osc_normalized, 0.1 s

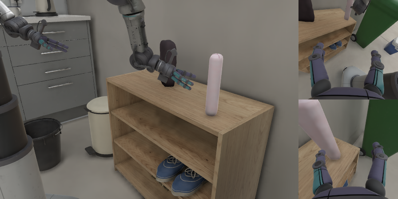R 181 -541 763, -15 -92 -37, -99 16 -1, 83, tips 0 -50 96, 8 49 97, -8 49 97. L 270 -71 843, -10 -90 -42, -98 3 18, 83, tips 0 50 96, 8 -49 97, -8 -49 97. Camera -496 -503 978, 91 13 -38, 13 -99 -2

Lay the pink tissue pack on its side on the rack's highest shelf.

[0.003, -0.001, 0.001, 0.000, 0.000, 0.000, -1.00, 0.000, 0.000, 0.000, 0.000, 0.000, 0.000, 0.000, 0.000, 0.000, -0.001, 0.000, -0.016, 0.000, 0.000, 0.000, -1.00, 0.000, 0.000, 0.000, 0.000, 0.000, 0.000, 0.000, 0.000, 0.000]
